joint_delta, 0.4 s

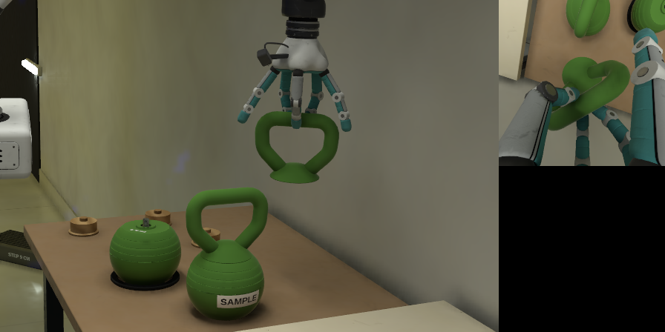R joints -1 28 89 0 62 -66, 641 8 340, 0 0 -100, 40 92 0, 25, tips 0 -19 146, 96 -31 142, 12 17 146, -11 18 145, -89 -29 145. Torso joints 788. Base. Camera 147 -1409 605, 27 94 -23, 96 -27 4

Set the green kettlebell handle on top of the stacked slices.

R449371683500448369485t500521487i500500500m492482489r506485492l499499500
